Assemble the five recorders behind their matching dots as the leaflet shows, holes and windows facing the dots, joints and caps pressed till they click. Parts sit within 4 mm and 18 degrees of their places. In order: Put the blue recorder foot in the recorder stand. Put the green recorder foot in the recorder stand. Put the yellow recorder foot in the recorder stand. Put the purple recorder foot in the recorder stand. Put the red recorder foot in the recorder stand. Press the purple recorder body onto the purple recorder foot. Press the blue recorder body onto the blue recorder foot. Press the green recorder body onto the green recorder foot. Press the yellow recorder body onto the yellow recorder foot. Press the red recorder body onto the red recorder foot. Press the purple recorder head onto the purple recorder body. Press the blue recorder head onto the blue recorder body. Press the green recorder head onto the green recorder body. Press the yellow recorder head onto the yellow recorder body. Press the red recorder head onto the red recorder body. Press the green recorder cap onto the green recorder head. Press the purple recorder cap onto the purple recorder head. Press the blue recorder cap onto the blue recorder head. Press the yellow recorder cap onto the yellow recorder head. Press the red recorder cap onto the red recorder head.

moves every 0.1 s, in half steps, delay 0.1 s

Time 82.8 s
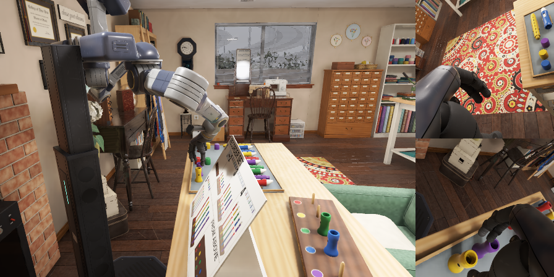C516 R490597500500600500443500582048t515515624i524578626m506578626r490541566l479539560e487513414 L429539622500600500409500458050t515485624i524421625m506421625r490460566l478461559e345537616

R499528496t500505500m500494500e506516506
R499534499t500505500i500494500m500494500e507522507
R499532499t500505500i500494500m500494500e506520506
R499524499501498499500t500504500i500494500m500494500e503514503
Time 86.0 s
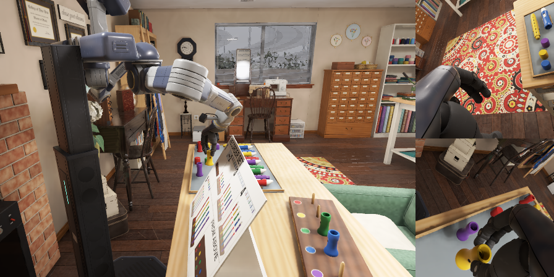C516 R505585497500600499445500584018t515528624i525559625m506561626r490543556l478542551e488508414 L429539622500600500409500458050t515485624i524421625m506421625r490460566l478461559e345537616

R588468462493544507500e497480500
R587466461494546506500e497478500
R586466457494546506500e496478498
R583468454497546506500e501484501
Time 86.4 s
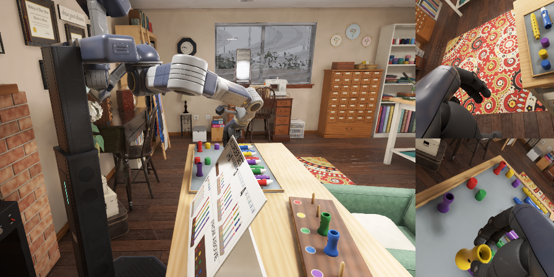C516 R525579489494600496473502596018t515528624i524559625m506561626r490543556l478542551e488504414 L429538622500600500409500458050t515485624i524421625m506421625r490460566l478461559e346537616

R582468449497546506500e497484500
R579468446497546503500e499484501
R576470444499546501500e499486501
R575470439499546501500e499486501
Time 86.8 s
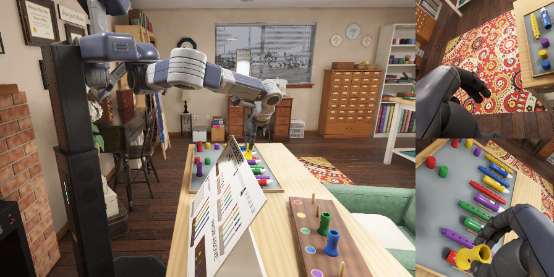C516 R544572478488599497509504600018t515528624i524559625m506561626r490543556l478542551e487501415 L429539622500600500409500458050t515485624i524421625m506421625r490460566l478461559e345537616

R573476435500546500500e503490503
R573480435499544499500e504494504
R571486429497544497500e504496504
R568490426497546494500e503496503
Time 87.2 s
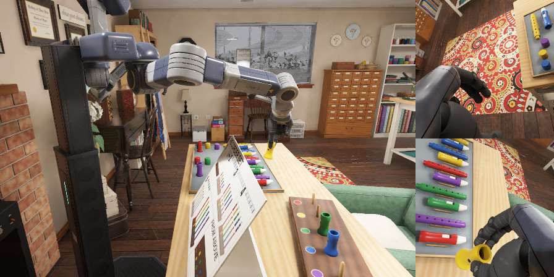C516 R561566464487599501542504590018t515528624i524559625m506561626r490543556l478542551e488499415 L429538622500600500409500458050t515485624i524421625m506421625r490460566l478461559e345537616

R564498425497546494500e499500501
R560506423496546493500e506504503
R555518422495546491500e504508502
R550530422495546491500e504512502
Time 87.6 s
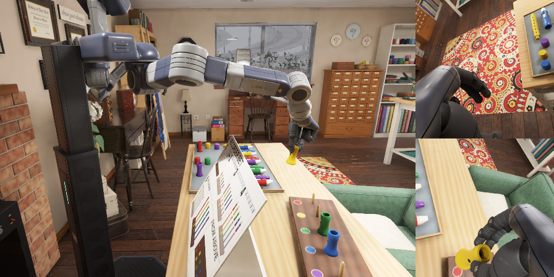C516 R576566447491600503571504570018t515528624i524559625m506561626r490543556l478542551e489499416 L429538622500600500409500458050t515485624i524421625m506421625r490460566l478461559e345537616

R540544426492544491500e507516502
R531556431492544491500e507518502
R522562445493538493500e506520503
R514562456492530494500e510522504
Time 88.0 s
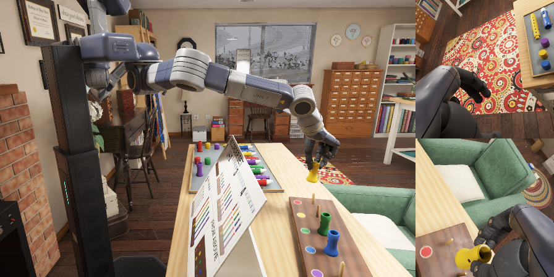C516 R586576431498600501591502541018t515528624i524559625m506561626r490543556l478542551e490502416 L429538622500600500409500458050t515485624i524421625m506421625r490460566l478461559e345537616

R505554473494516497500e510526504
R500542486e504526504
R499522496
R497506500
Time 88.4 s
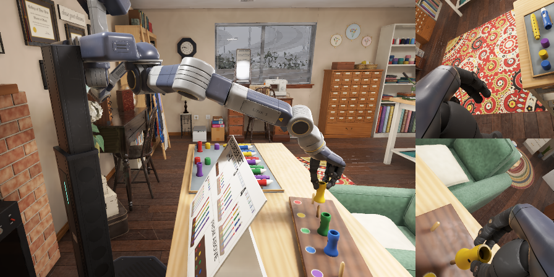C516 R588588424500600497596501528018t515528624i524559625m506561626r490543556l478542551e492508417 L429538622500600500409500458050t515485624i524421625m506421625r490460566l478461559e345537616

hold
hold
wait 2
R497496503
hold
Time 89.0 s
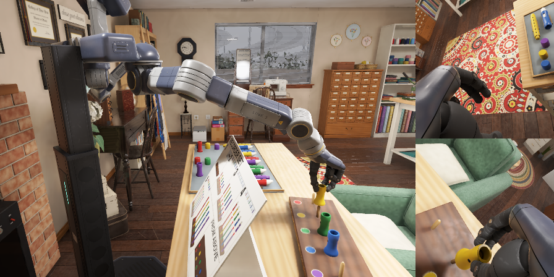C516 R588589423500600497596501528018t515528624i524559625m506561626r490543556l478542551e492509417 L429538622500600500409500458050t515485624i524421625m506421625r490460566l478461559e346537616

Rt502519495
hold
hold
R497502500500504500500
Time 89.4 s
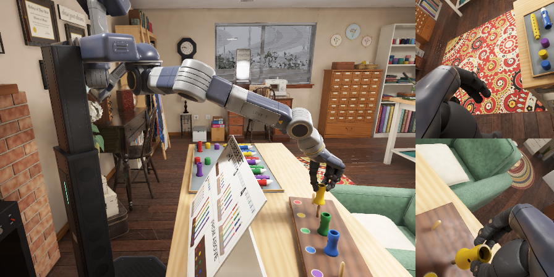C516 R588588424500600497596501528018t515528625i524559625m506561626r490543556l478542551e492508417 L429538622500600500409500458050t515485624i524421625m506421625r490460566l478461559e346537616

R499506501497506500500
R499512501
R497516500
R497520500
